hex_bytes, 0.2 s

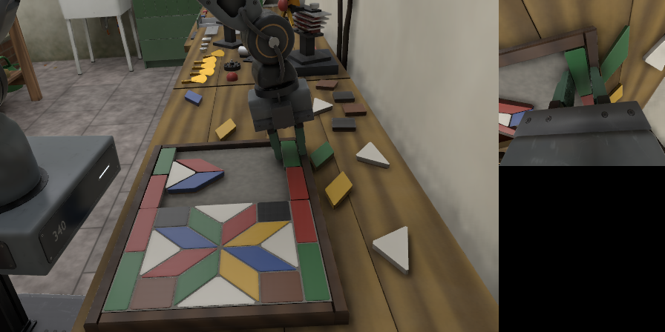R 46 341 650, 16 99 1, 99 -16 1, 29. Camera 365, -3 50 87, 100 6 0

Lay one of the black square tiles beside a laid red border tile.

82A8467558107F880E59F
